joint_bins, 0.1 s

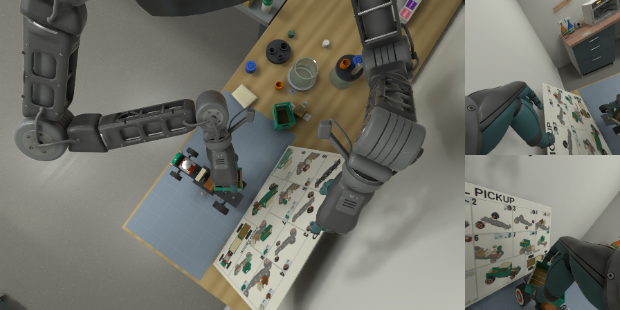R joints 41 39 -83 127 -1 -91 102, 415 -66 197, 19 14 -97, 95 -27 14, 34, tips 15 12 124, 15 78 125, 6 45 63, -10 43 56. L joints 44 17 -30 111 39 -99 12, 537 67 406, 0 0 -100, -82 57 0, 35, tips 15 -12 124, 15 -81 125, 7 -44 74, -10 -40 66. Torso joints 580. Base. Camera 492 -100 1040, -16 5 -99, 28 96 1

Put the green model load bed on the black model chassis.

127 125 130 124 129 123 139 50 128 128 128 128 128 128 128 128 128 128 128 128 127 128 128 128 128 129 128 94 128 128 128 128 128 128 128 128 128 128 128 128 129 128 128 128
